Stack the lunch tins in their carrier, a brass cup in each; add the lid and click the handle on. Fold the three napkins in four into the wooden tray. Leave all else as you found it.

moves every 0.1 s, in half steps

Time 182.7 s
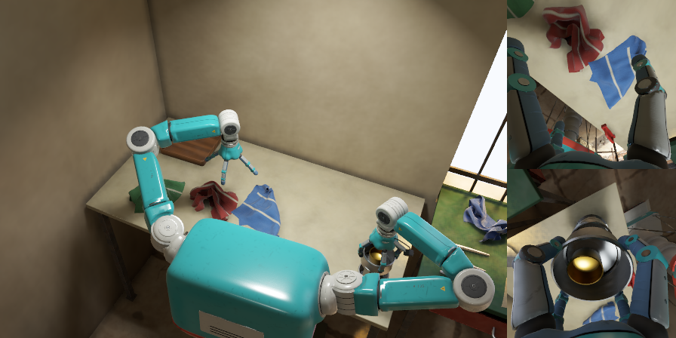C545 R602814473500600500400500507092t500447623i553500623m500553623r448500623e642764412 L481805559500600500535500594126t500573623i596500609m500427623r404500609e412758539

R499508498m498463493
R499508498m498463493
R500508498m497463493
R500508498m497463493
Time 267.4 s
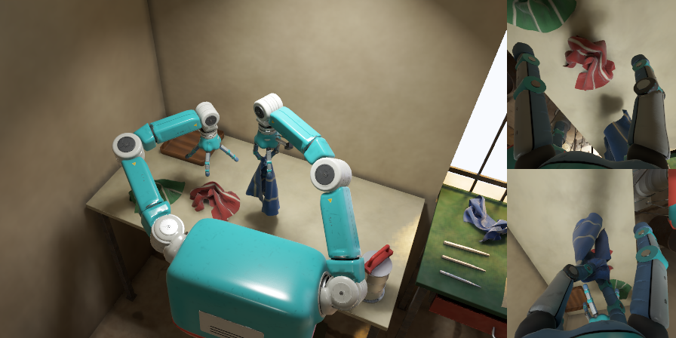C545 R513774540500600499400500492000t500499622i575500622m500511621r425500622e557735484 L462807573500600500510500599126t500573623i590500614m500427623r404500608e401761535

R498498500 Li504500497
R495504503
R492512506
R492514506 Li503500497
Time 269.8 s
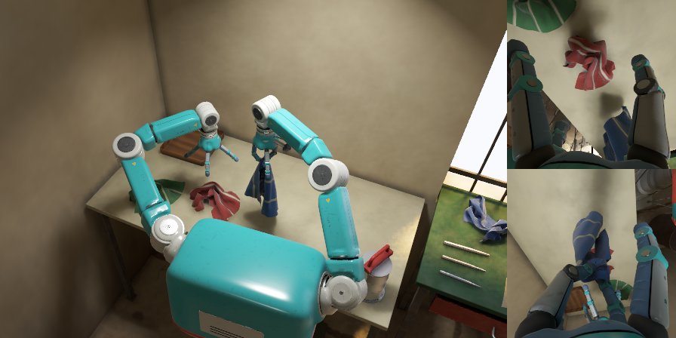C545 R511777541500600499400500492000t500499622i575500622m500511621r425500622e555737485 L462807573500600500510500599126t500573623i594500611m500427623r404500608e401761535

Li503500497
hold
hold
hold
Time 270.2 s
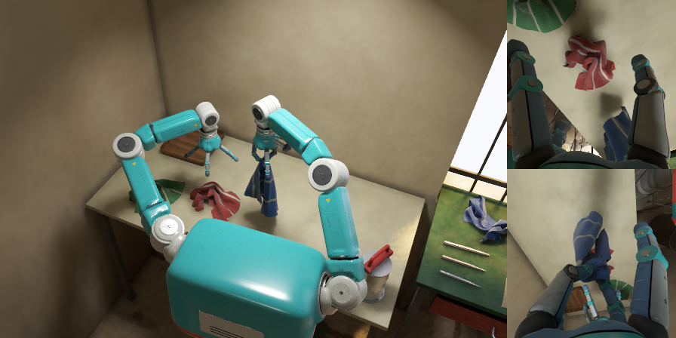C545 R511777541500600499400500492000t500499622i575500622m500511621r425500622e555737485 L462807573500600500510500599126t500573623i594500611m500427623r404500608e401761535

hold
hold
hold
hold
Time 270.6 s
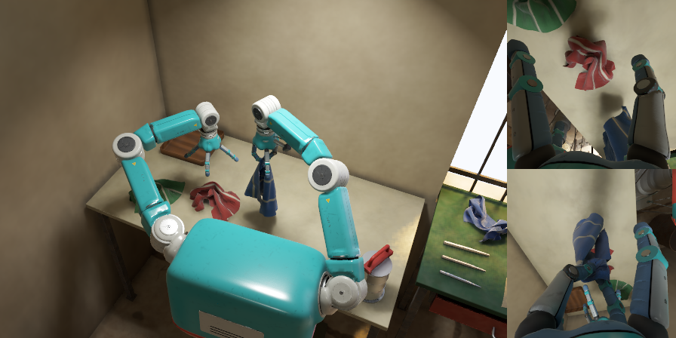C545 R511777541500600499400500492000t500499622i575500622m500511621r425500622e555737485 L462807573500600500510500599126t500573623i594500611m500427623r404500608e401761535

hold
hold
hold
hold
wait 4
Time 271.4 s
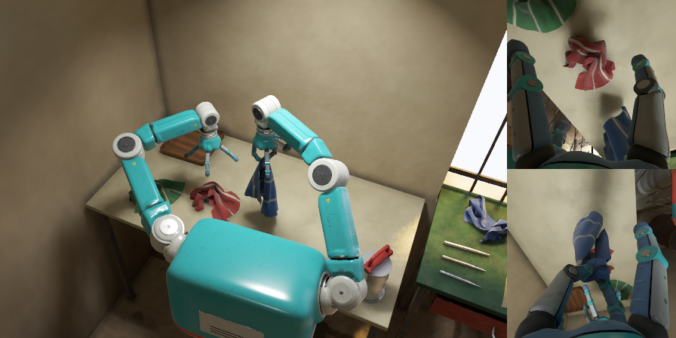C545 R511777541500600499400500492000t500499622i575500622m500511621r425500622e555737485 L462807573500600500510500599126t500573623i594500611m500427623r404500608e401761535

R502506499502500499500
R505516497
R511526498
R513534499
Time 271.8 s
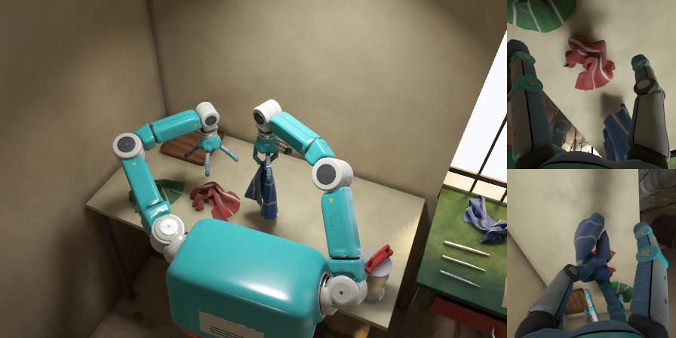C545 R513782542500600500400500492000t500499622i575500622m500511621r425500622e558737485 L462807572500600500510500599126t500573623i594500611m500427623r404500608e401761535

R516540500
R519540498
R524540495
R526538494
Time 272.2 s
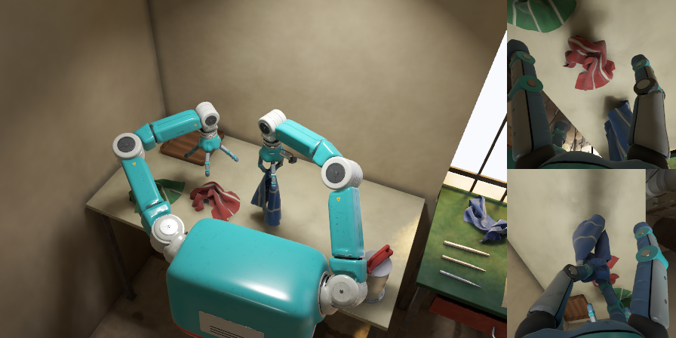C545 R518791541500600500400500492000t500499622i575500622m500511621r425500622e565737486 L462807573500600500510500599126t500573623i594500611m500427623r404500608e401761535

R530534493
R531532491
R533532489
R535532490
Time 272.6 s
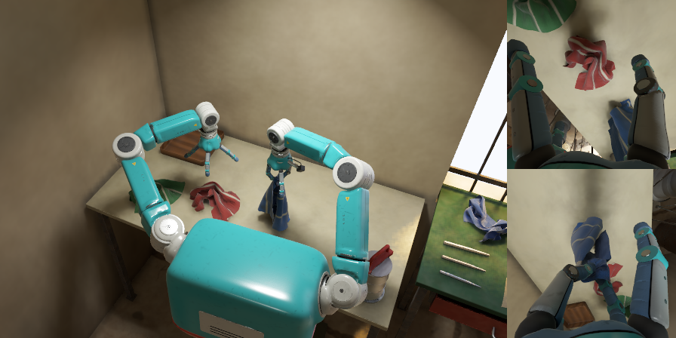C545 R525799540500600501400500492000t500499622i575500622m500511621r425500622e573738486 L462807573500600500510500599126t500573623i594500611m500427623r404500608e401761535

R535532492
R533532491
R531532491
R531530491
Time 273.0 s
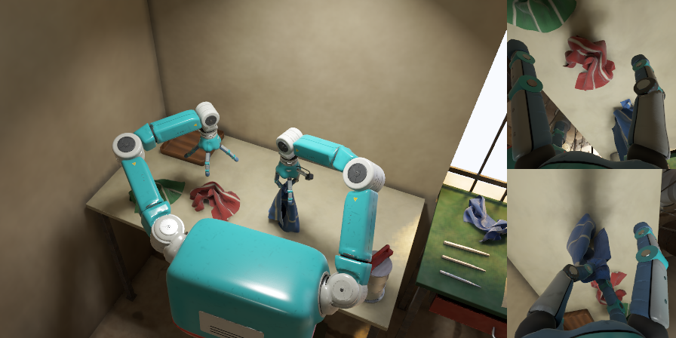C545 R532807538500600500400500492000t500499622i575500622m500511621r425500622e580738486 L462807573500600500510500599126t500573623i594500611m500427623r404500608e401761535

R533530491
R533530491
R533532491
R533532491
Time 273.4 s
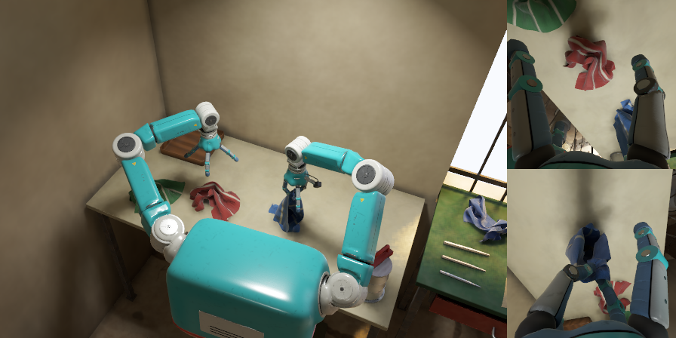C545 R539814536500600500400500492000t500499622i575500622m500511621r425500622e587740485 L462807573500600500510500599126t500573623i594500611m500427623r404500608e401761535

R533530491 Li503500497
R531530491
R533532489
R535534490
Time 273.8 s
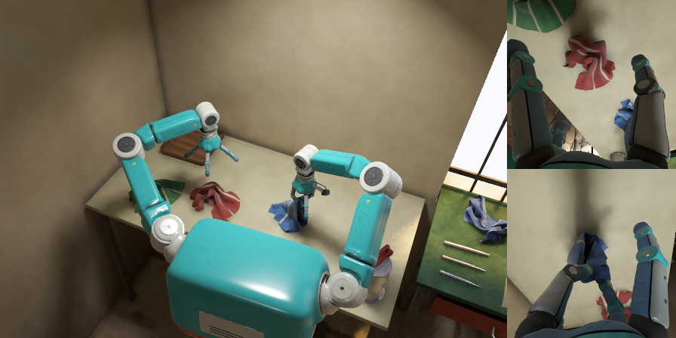C545 R547822535500600501400500492000t500499622i575500622m500511621r425500622e593742484 L462807573500600500510500599126t500573623i594500611m500427623r404500608e401761535

R533532491
R533532491
R533530491
R533530491
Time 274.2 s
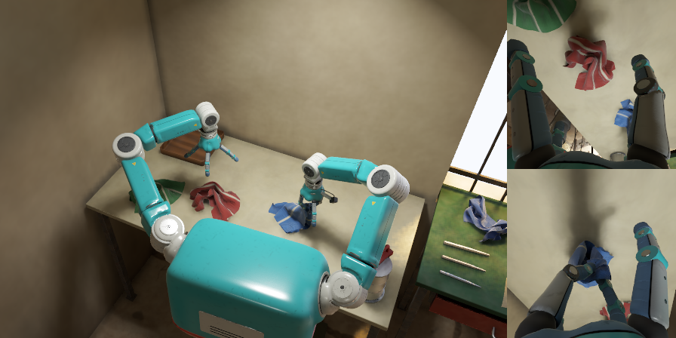C545 R554829533500600501400500492000t500499622i575500622m500511621r425500622e598745484 L462807573500600500510500599126t500573623i594500611m500427623r404500608e401761535

R531530491
R531530491
R533532491
R533532491e515508497
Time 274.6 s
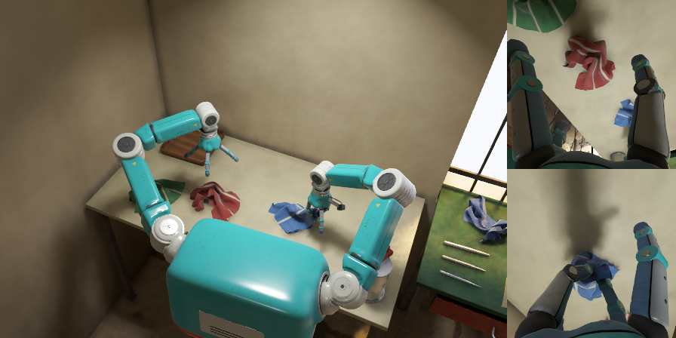C545 R561837531500600501400500492000t500499622i575500622m500511621r425500622e603748483 L462807573500600500510500599126t500573623i594500611m500427623r404500608e401761535

R533532491e515510497
R533532489
R535534490
R533530491
